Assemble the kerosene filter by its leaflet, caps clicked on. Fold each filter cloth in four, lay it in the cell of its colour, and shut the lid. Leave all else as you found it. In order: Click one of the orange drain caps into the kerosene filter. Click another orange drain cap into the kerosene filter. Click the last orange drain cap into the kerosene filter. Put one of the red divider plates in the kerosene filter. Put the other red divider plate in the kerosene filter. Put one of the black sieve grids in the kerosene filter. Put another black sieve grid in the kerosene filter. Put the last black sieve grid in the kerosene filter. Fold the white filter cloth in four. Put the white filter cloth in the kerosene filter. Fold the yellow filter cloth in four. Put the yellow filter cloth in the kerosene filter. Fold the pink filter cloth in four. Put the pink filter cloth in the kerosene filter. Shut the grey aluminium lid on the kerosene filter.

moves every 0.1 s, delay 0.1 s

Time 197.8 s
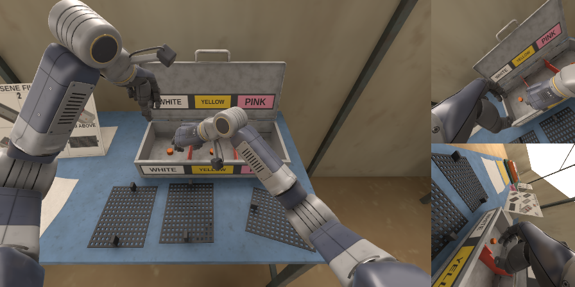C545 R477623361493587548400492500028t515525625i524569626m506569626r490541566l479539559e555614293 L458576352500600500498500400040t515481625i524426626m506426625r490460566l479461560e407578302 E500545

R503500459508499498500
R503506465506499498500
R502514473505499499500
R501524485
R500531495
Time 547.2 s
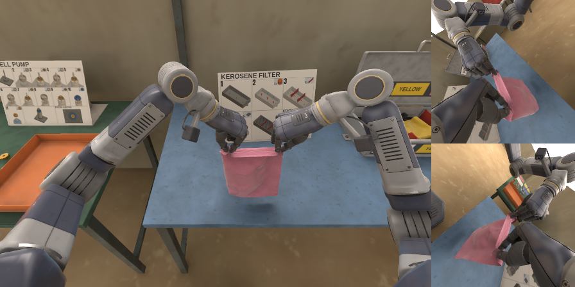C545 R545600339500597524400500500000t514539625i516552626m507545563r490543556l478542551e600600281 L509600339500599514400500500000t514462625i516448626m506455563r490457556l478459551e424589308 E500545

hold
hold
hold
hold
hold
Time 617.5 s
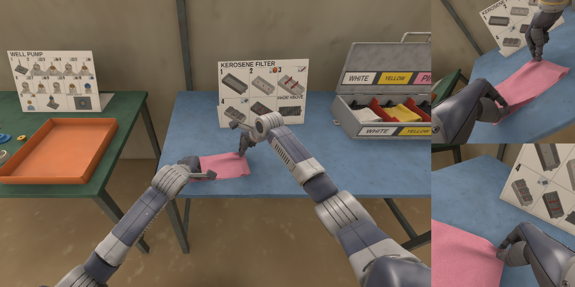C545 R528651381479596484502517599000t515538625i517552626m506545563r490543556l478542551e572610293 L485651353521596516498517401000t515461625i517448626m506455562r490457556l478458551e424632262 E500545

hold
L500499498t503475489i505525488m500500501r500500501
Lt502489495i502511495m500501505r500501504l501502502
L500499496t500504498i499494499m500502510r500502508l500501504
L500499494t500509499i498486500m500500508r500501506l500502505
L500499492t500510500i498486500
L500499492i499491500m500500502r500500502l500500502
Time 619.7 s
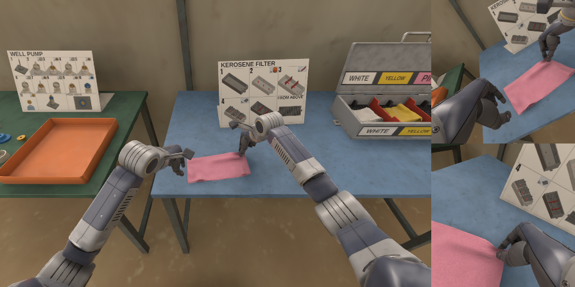C545 R528651381479596484502517599000t515538625i517552626m506545563r490543556l478542551e572610293 L471635349521598503498503400009t515470624i515436625m506456574r490460566l479461560e417627269 E500545

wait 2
R500500500t503527488i505474487
R500500501t502516493i503485493m500500502r500499502l500499501
R500500503t500495498i499507499m500500506r500498507l501498506
R500500505t499480500i497522500m500497509r500498506l501498505
R500500507t499477500i496526499m500499508
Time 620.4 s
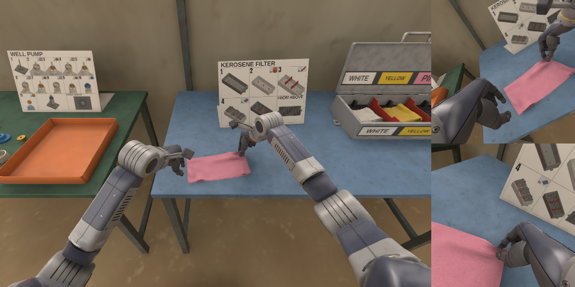C545 R528651382479596484502517599000t516538624i519553625m506545565r490541558l478540553e571609294 L471635349520598503498504400009t515470624i515436625m506456574r490460566l479461560e417627269 E500545

R500499508i498519500m500499504r500500502l500500502
R500498508t500493500i499507500m500500502r500500502l500500502
R500498508i500501500m500501502r500500502
R500497507r500500502l500500502
R500495506r500500502
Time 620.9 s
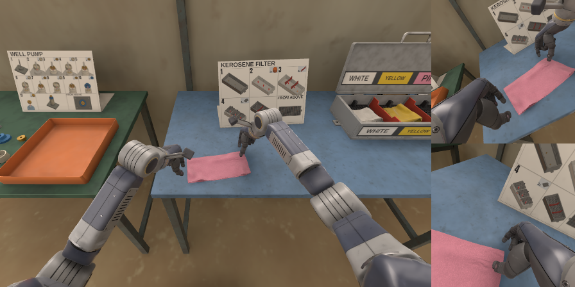C545 R528651387479596483502517598030t515516625i515578625m506543574r490541564l478539558e569606297 L471635349520598503498504400009t515470624i515436625m506456574r490460566l479461560e417627269 E500545

hold
hold
hold
hold
R500497499 L497498499
R500494499 L493496498501501500500
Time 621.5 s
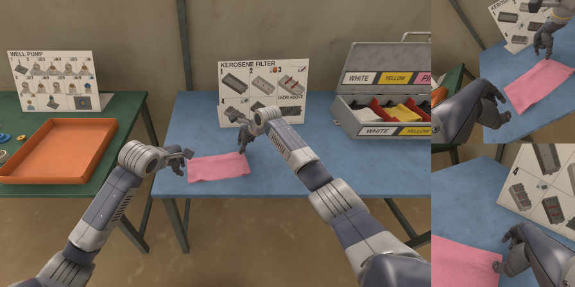C545 R528650388479596484502517599030t515516625i515578625m506544575r490541566l478539559e568605298 L471635349521598503498504400009t515470624i515436625m506456574r490460566l479461560e417627269 E500545

R500488499 L488493497502503501500
R500484498500499500500 L484491496502505502500
R499484497501497500500 L481489496502505503500
R497487496502494499500 L482489496502505502500
R495492494502490499500 L486491496502505502500
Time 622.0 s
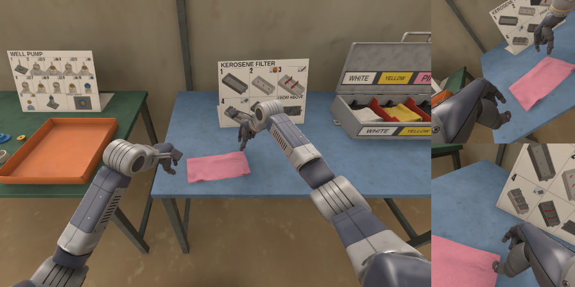C545 R527644388479596484500516599030t515516625i515578625m506544575r490541566l478539559e569603299 L464632349518598505492506401009t515470624i515436625m506456574r490460566l479461560e414627267 E500545

R494496493503488499500 L490492496502504502500
R494498493503488500500 L492493497502504502500
R494497493503487500500 L492493497502504502500e492496499
R494497493503487499500 L491493497502503502500
R494498492503487499500 L492493497501503502500
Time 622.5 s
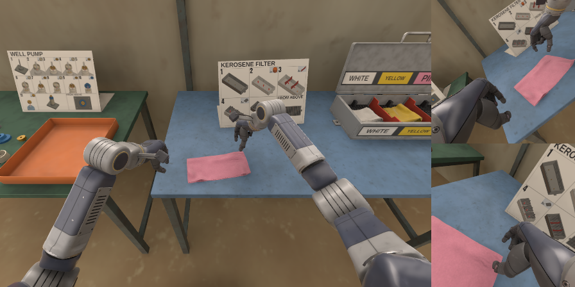C545 R524641385484598485479512597030t515516625i515578625m506544575r490541566l478539559e570604298 L457627347515599507484510402009t515470624i515436625m506456574r490460566l479461560e411626265 E500545

R494499492503487499500 L492493497501504502500
R494498492504487500500 L492493497502504501500
R493498492504488500500 L491493497502504501500
R494498492503488499500 L492493496502504502500
R494498493503487499500e502497501 L492494497502503502500
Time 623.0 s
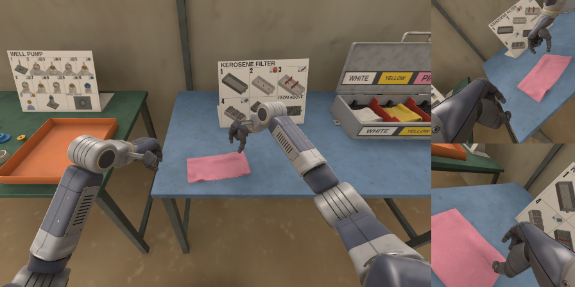C545 R521641382489599488456506590030t515516625i515578625m506544575r490541566l478539559e571606296 L453624346513599510477512404009t515470624i515436625m506456574r490460566l479461560e408624263 E500545

R494497493503487500500 L491494497501503502500
R494497492503487499500 L492493497501504502500
R494498492503487499500 L492492497502504502500
R494498492503487499500 L492493497502504501500
R494498492503488500500 L492494497502503501500
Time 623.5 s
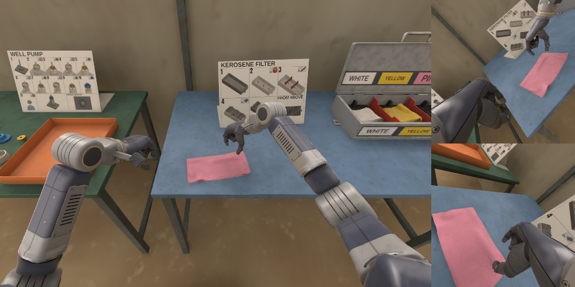C545 R518640378494599492435502576030t515516625i515578625m506544575r490541566l478539559e572606296 L448621345510599512470514406009t515470624i515436625m506456574r490460566l479461560e405623262 E500545

R494499493503488500500 L493494497501503501500
R494501494502487500500 L495495497501503501500
R494503494502487500500 L496496498501502501500
R494503493501487500500 L497497499
R494504493501487499500 L497497499501501501500
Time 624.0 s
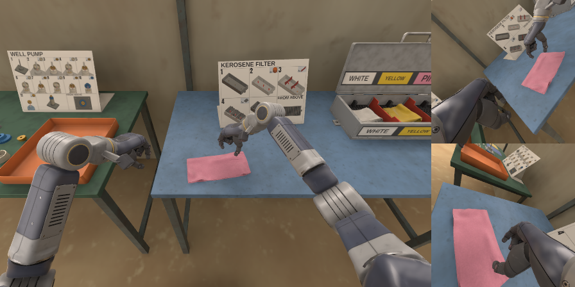C545 R514641376496600496419499558030t515516625i515578625m506544575r490541566l478539559e571606297 L444618345509599514464516408009t515470624i515436625m506456574r490460566l479461560e403622261 E500545

R493504494501487500500 L498498498
R494504494501487500500 L498497498500501500500
R494503494501487500500 L498497498500502500500
R494503494501487500500 L498498498
R494504494501487500500 L498498498501501501500
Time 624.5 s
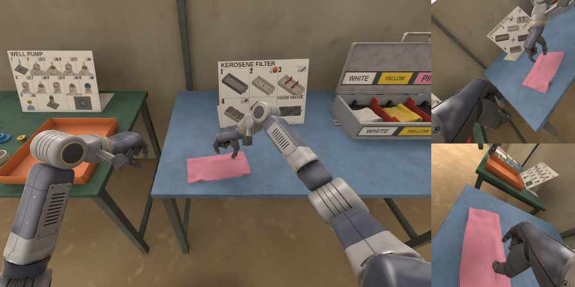C545 R510643373498600496407499536030t515516625i515578625m506544575r490541566l478539559e568604299 L443617344509599514462516409009t515470624i515436625m506456574r490460566l479461560e402621261 E500545

R494504494501487499500 L498497498501502501500
R494504493501487499500 L498497498
R494504493502487500500 L497497498500501500500
R494504493501487500500 L497497498500501500500
R494503494501487500500 L498497498501501501500
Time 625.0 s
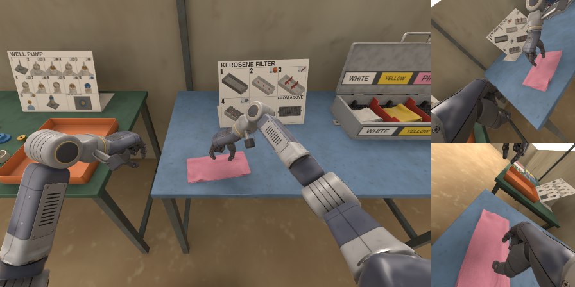C545 R507646370499600498401499512030t515516625i515578625m506544575r490541566l478539559e564602301 L441616344508599515460517410009t515470624i515436625m506456574r490460566l479461560e402621261 E500545

R494503494501488500500 L498498499501502501500
R496503495501490500500 L499498499
R497502495501491500500 L499498498
R498501497501494500500 L500498498
R499500498500497500500
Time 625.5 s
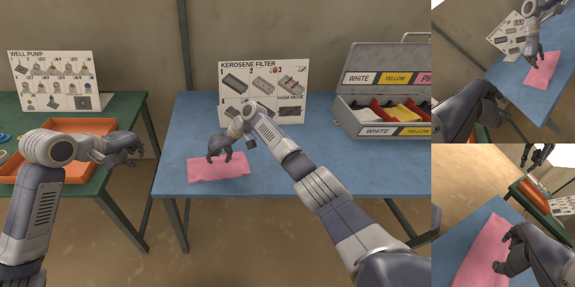C545 R504648368500600500400500491030t515516625i515578625m506544575r490541566l478539559e559600303 L440615344508599515457517411009t515470624i515436625m506456574r490460566l479461560e401621261 E500545

R500500498
hold
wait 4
R501499498
hold
hold
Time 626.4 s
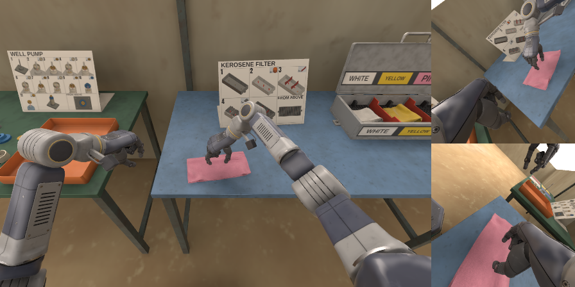C545 R503648367500600500401500488030t515516625i515578625m506544575r490541566l478539559e558599304 L440615344508599515457517411009t515470624i515436625m506456574r490460566l479461560e401620261 E500545

R501499499
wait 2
R500502499500499500500
R500505499500498500500
R500507499500497500500
R500508499
R501506499501499500500
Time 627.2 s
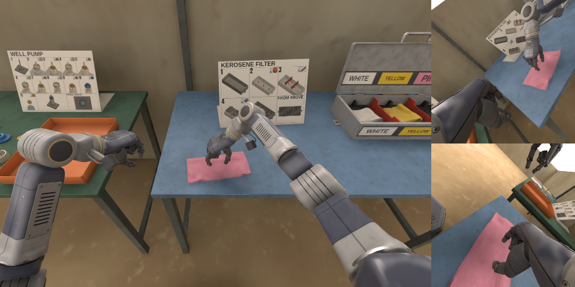C545 R503650367500600500401500486030t515516625i515578625m506544575r490541566l478539559e557599304 L440615344508599515457517411009t515470624i515436625m506456574r490460566l479461560e401620261 E500545

R501505499
R501503499
R501502499
Rt500501500
hold
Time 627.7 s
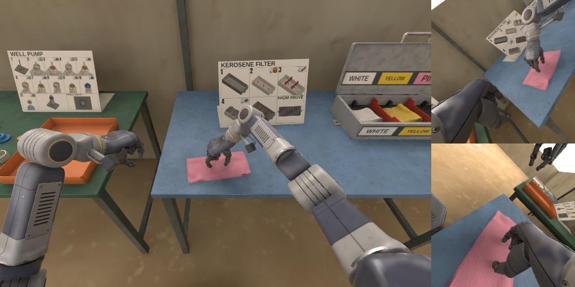C545 R503653368500600500401500484030t515516625i515578625m506544575r490541566l478539559e556599304 L440615344508598515457517411009t515470624i515436625m506456574r490460566l479461560e401620261 E500545

hold
Rt500505500i500496501
Ri500496500
Rt500505500i500495500
Rt500505500i500494500
Rt500505500
Rt500505500i500494500
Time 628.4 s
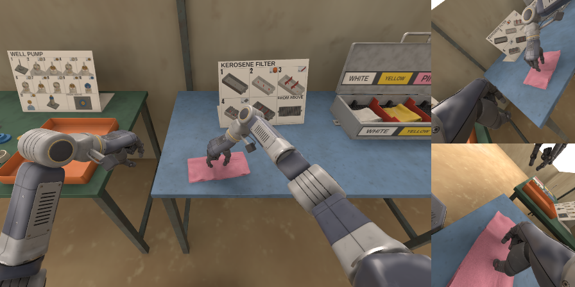C545 R503653368500600501401500484024t515520625i515573626m506544575r490541566l478539559e556599304 L440615344508599515457517411009t515470624i515436625m506456574r490460566l479461560e401620261 E500545

Rt500506500i500493500
Rt500506500i500493500
Rt500506499i500493499
Rt500507499i501492499
Ri501493499
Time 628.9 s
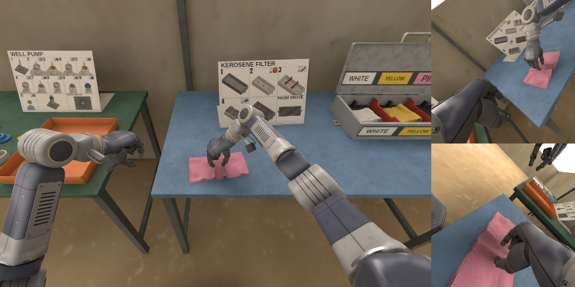C545 R503652368500600501401500484014t515526625i515566626m506544575r490541566l478539559e556599304 L440615344508598515457517411009t515470624i515436625m506456574r490460566l479461560e401620261 E500545

Rt500505500
R500501498t500504500i500496500
Rt501505500i500497501
Rt501506500i500496501
Rt501506500i501495500
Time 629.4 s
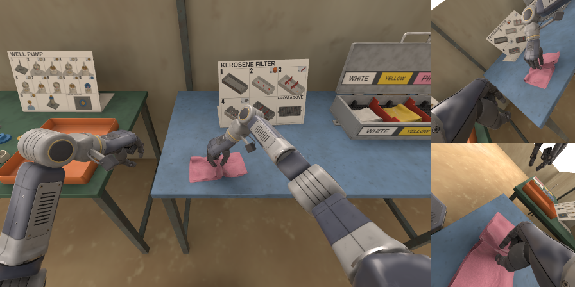C545 R503652368500600501401500484005t514531625i516558626m506544575r490541566l478539559e556599304 L440615344508599515457517411009t515470624i515436625m506456574r490460566l479461560e401620261 E500545

Rt501507499i501493499
Rt501507500i501493499
Rt501506500i501494499
Ri500498499
Rt502512496i502489496m500500499
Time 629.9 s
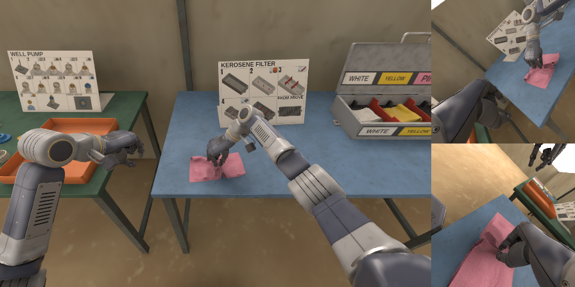C545 R503652368500600501401500484000t514536626i517553626m506544575r490541566l478539559e556599304 L440615344508598515457517411009t515470624i515436625m506456574r490460566l479461560e401620261 E500545

Rt503519492i504481492m500500497r500500497l501500498
Rt504525490i505474489
Rm500500497r500500497l501501497
Rm500500497r500500497
Rm500500497l500500498
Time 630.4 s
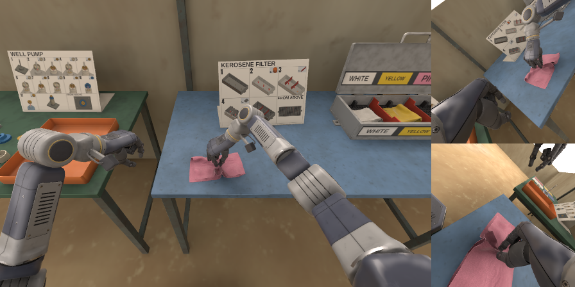C545 R503652368500600501401500484000t514537625i517551625m506544571r490540563l479540557e556599304 L440615344508598515457517411009t515470624i515436625m506456574r490460566l479461560e401620261 E500545

Rm500500497r500500497l500500498
Rm500500497l500500498
Rm500500497r500501497l500501498
Rm500500497l500501498
Rm500500497r500501498l500501498
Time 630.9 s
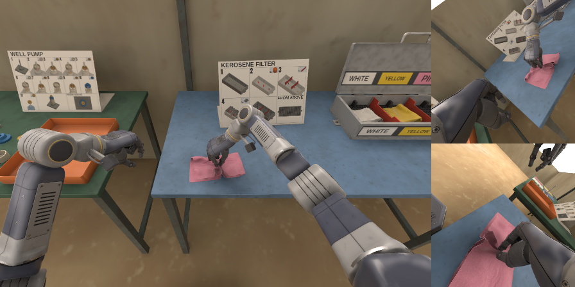C545 R503652368500600501401500484000t514537625i517551625m506544567r490541559l479540553e556599304 L440615344508598515457517411009t515470624i515436625m506456574r490460566l479461560e401620261 E500545

Rl500501498
Rm500501498r499501499
Rr499501499
hold
Rr500501499
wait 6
R502502498500500498500t503522491i504481491m500500501r500500501l500500501
R502502498500500497500t502505497i501499498m500499505r500498503
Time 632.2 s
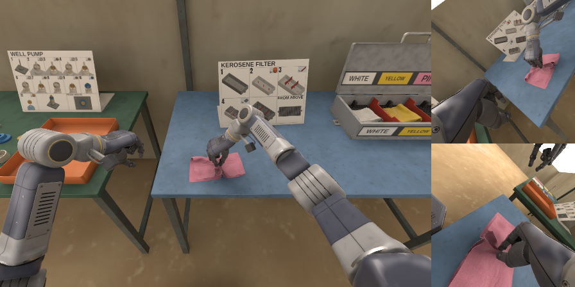C545 R503652368500600501401500484000t514537625i517551625m506545563r490543556l478542551e556599304 L440615344508598515457517411009t515470624i515436625m506456574r490460566l479461560e401620261 E500545

Rt501485499i499519500m500498508r500498505l501498504
Rt501478500i499524501m500499505r500498508l501497507
Rt500476500i498526500m500500502
Rt500488500i499522499m500500502r500500504
Rt500497500i499515498m500500505r500500502l500500502
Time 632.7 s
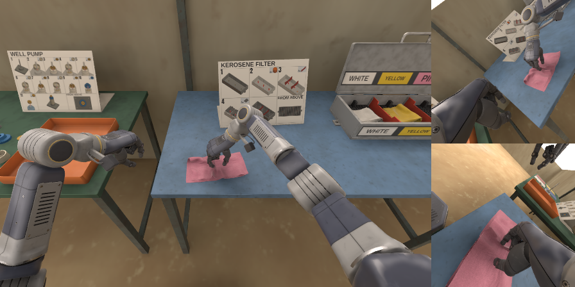C545 R503652368502600501401502484024t515518625i516572626m506544570r490540564l479539558e556599304 L440615344508599515457517411009t515470624i515436625m506456574r490460566l479461560e401620261 E500545

Ri499509498
hold
Ri500501500
Rt501507500i501494502
Rt501514498i502485501m500500497r500500498l501501498
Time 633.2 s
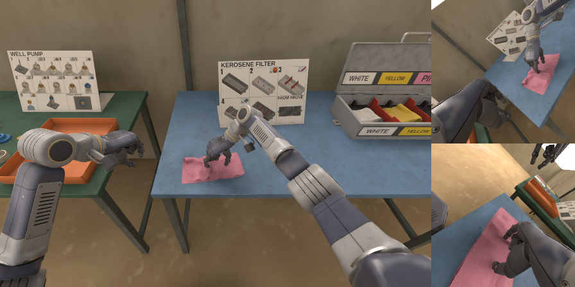C545 R503653367502600501401503484036t515515625i514587623m506544574r490540566l478539559e556599304 L440615344508599515457517411009t515470624i515436625m506456574r490460566l479461560e401620261 E500545

Rt501520496i502478499r500500497
Rt501518495i502479497m500500497r500500497l501500497
Rt499488501i499506501m500500502r500500502l500500502
Rr500500502l500500502
Rt499483503r500500502l500500502
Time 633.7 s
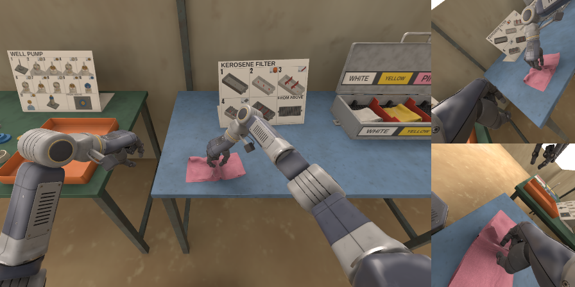C545 R503653367502600500401502484007t516533621i517566624m506543572r490540564l479539557e556599304 L440615344508599515457517411009t515470624i515436625m506456574r490460566l479461560e401620261 E500545

Ri499507501r500500501
Ri499505500
hold
Ri500504500
hold
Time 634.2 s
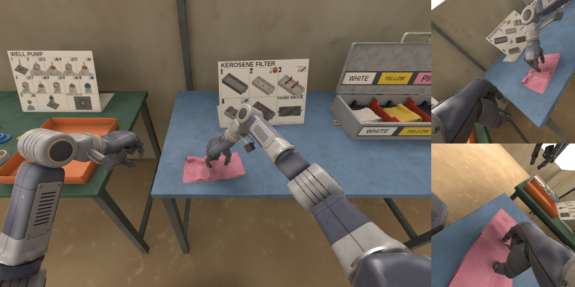C545 R503653368502600501401502484031t515516624i515579625m506544574r490540566l479539559e556599304 L440615344508599515457517411009t515470624i515436625m506456574r490460566l479461560e401620261 E500545

hold
L502501500t500505500i500495500
Ri500501500 L505503502500498499500t500513500i500487500e500499501
R500500499500500501500 L510507504498496498500t501521500i500480500
R501500499i500501501 L513511506497493498500t501520500i500480500
R501499499500500502500 L519515509497491497500t500513500
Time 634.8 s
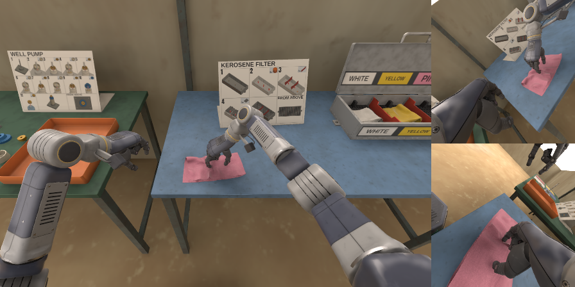C545 R503653368502600501401502484031t515515624i515580625m506544574r490540566l479539559e556599304 L442617345509599514460517410027t515482625i515423625m506456574r490460566l479461560e401621261 E500545

R501499499500500502500 L522517510497490497500
R502499499499500502500i500499500 L524519511496489497500i500499500
R502499498499500503500 L524519512496488496500
R501499498500500503500 L524520512496488496500
R501499499500500503500 L524520511496488496500
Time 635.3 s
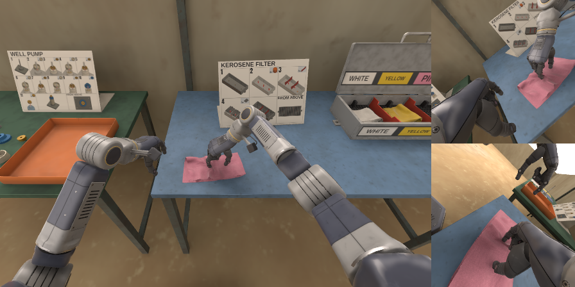C545 R503652367497600499401497484031t515516624i515579626m506544574r490540566l479539559e556599304 L453626350513599509480511403047t515495624i515411625m506456574r490460566l479461560e409624266 E500545

R501499499500500503500i500499499 L524520511496488496500
R501499499499500503500 L524520512497489497500
R502499499499500504500 L523520514497490497500
R502499499499500504500 L522520514497490497500e510497515
R502499498499500505500 L520519514498491498500
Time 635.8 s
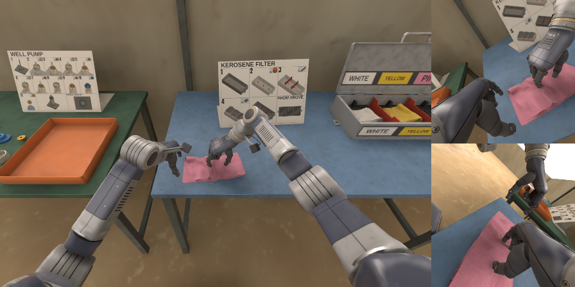C545 R503652368491600499402491484030t515516624i515578625m506544574r490540566l479539559e557600304 L468639358518598504504503400047t515495625i515411625m506456574r490460566l479461560e417625272 E500545

R501499498499500505500 L519519513498492498500
R501499499500500503500t501499500 L514518510499494498500
R500500499500500502500 L509516505499497499500
R500500498 L504512501500498500500
L502507500
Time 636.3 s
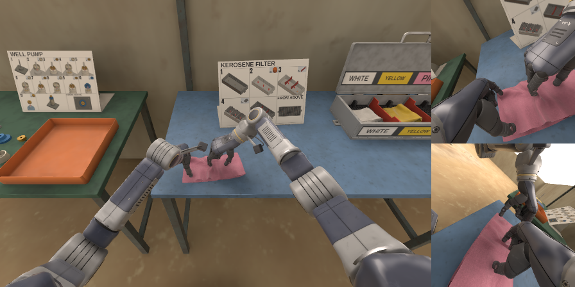C545 R503651368485599498402485485031t515515624i515578625m506544574r490540566l479539559e557600303 L476649363521598503515500401047t515495625i515411625m506456574r490460566l479461560e422625277 E500545

hold
L500500499
hold
hold
Rt501499501 L500502499
L501505499501500500500
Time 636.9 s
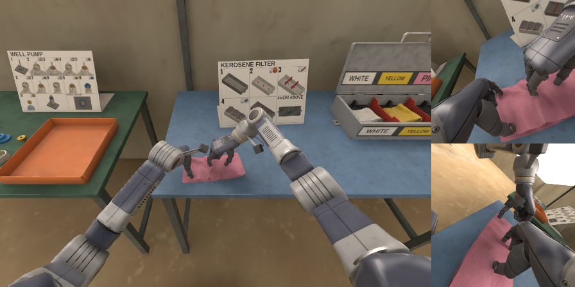C545 R504652367485599498402485485031t515515624i515578625m506544574r490540566l479539559e557600303 L476650364520598503515500401047t515495625i515411625m506456574r490460566l479461560e423625276 E500545

L500505499
L500504499
hold
Rt501499500
L499501499
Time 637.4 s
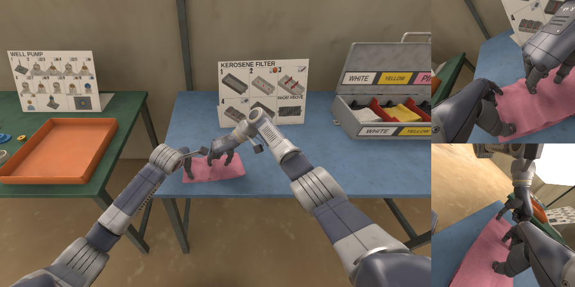C545 R503651368485599498402485485031t515515625i515578625m506544574r490540566l479539559e557600303 L476653364521598504515501401047t515496624i515411625m506456574r490460566l479461560e423626275 E500545

L498501499
L497500498
L496500498
Rt501499499 L495500498
L495500498
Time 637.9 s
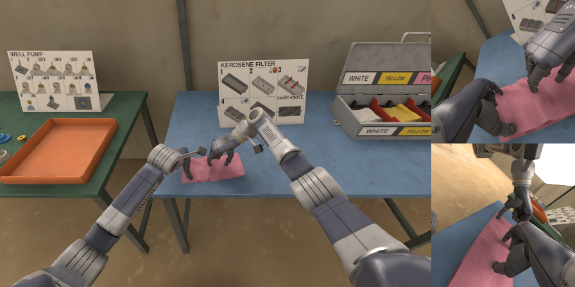C545 R503651368485599498402485485030t515515625i515578625m506544574r490540566l479539559e557600303 L474653363521598504515501401047t516496625i515411625m506456574r490460566l479461560e423626274 E500545

L495500498t498500500
Rt501499500 L495500497
L495500497
L496501498
Rt501499501 L497500498t498500499
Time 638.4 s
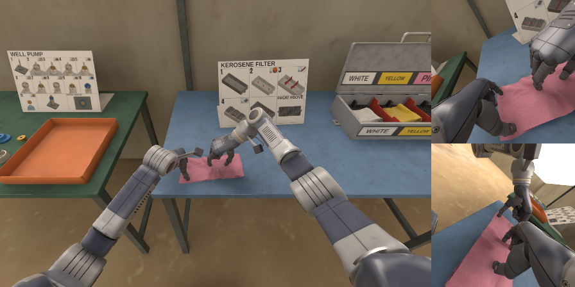C545 R503652367485599498402485485031t515515624i515578625m506544574r490540566l479539559e557600303 L472653362521598504515501401047t516496625i515411625m506456574r490460566l479461560e422627272 E500545

L497500498t497500499
hold
hold
hold
L500500499500499500500t497501500
Ri500499501 L499500499499498500500
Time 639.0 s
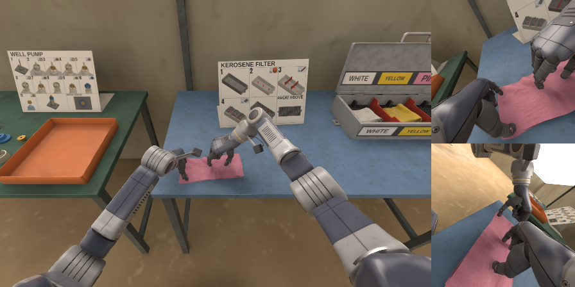C545 R503651368485599498402485485031t515515624i515579625m506544574r490540566l479539559e557600303 L471653362521598504516501401047t515495624i515411625m506456574r490460566l479461560e422628272 E500545

L498500499
L498500499
Rt500499500 L497500499
L497500499
L497500499t499500501
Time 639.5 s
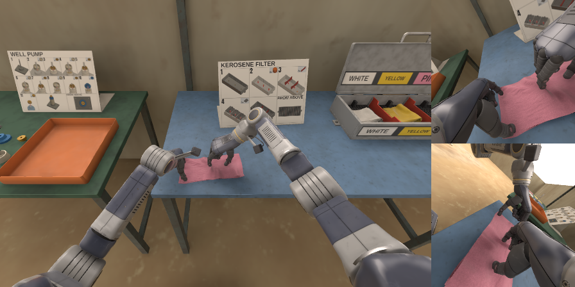C545 R503651368485599498402485485031t515515624i515579626m506544574r490540566l479539559e557600303 L470653362521598503517500401047t514496624i515411625m506456574r490460566l479461560e422627272 E500545

L496500499
Ri501498499 L496500499t500499501
Li499500500
L499500499t500498500i500504500
Ri500498500 Lt499493500i500509500m500500498r500500498l500500498
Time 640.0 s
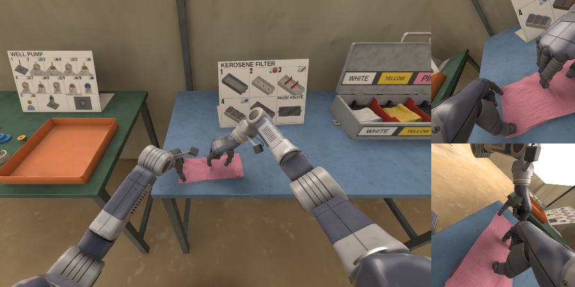C545 R503651368485599498402485485031t515515624i515579625m506544574r490540566l479539559e557600303 L468653362521598503517500401047t516496625i515411625m506456574r490460566l479461560e421628271 E500545

L500500499500500500500t500487500i501514500m500500497r500500497
Ri500498500 L500500499t499488499i501512499m500500497r500500497l501500497
Li500508499m500500497r500500497
Lt499494499i500505499m500500497r500500497l501499498
Lm500500497r500500497l500500498
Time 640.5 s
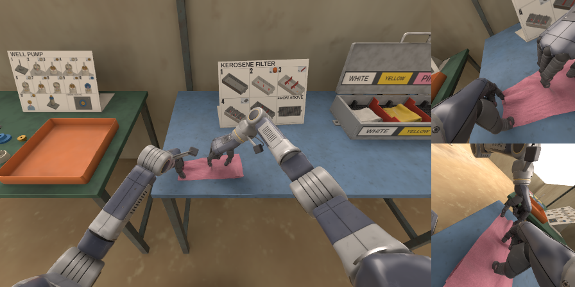C545 R503651368485599498402485485031t515515624i515578625m506544574r490540566l479539559e557600303 L468653362521598503517500402026t516483624i516426625m506456570r490460562l479460556e421628271 E500545

Lt499498500m500500497r500499498l500500498
Rt500500501 Lm500500499l500500499
Rt499500500 Li499500501m500500501r500499501l500500501
Rt500500499i499500500 Lt499500500i499499501
Rt500500499 L501500500t499505500i499494501m500500503r500500502l500500502
L501500500501500500500t499512501i500486501m500500505r500501504
Lt499515500i500482500m500500505r500501505l500500502
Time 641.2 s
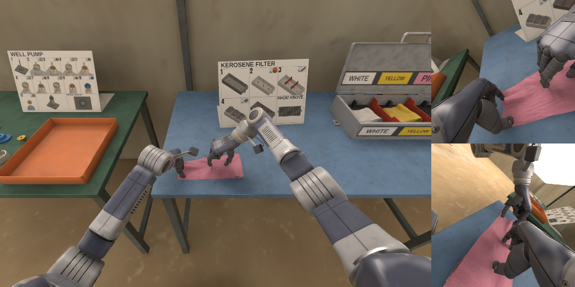C545 R503652368485599498402485485030t515515624i514578625m506544574r490540566l479539559e557600303 L468653362521598503517500401027t516483624i515425625m506456570r490459562l478460556e421628271 E500545

Lt499513500i500485500r500501503
Rt500499501i501500501 Lt499510499i500490499r500500502l500500502
Lt499507499i500494499
hold
Ri501498499 Li500501500l501501501
